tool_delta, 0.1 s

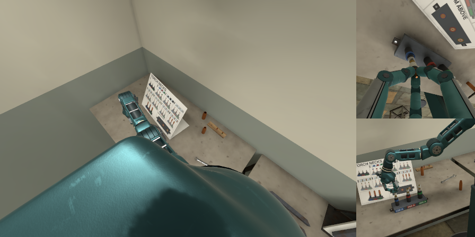R -265 712 417, 18 97 -16, 72 -24 -65, 4, tips 0 -10 152, 9 5 152, -9 5 152. Base. Camera 867, 0 85 53, 100 0 0

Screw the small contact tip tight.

R501500500500502494501t500500499i501500500m499501500 B500500500
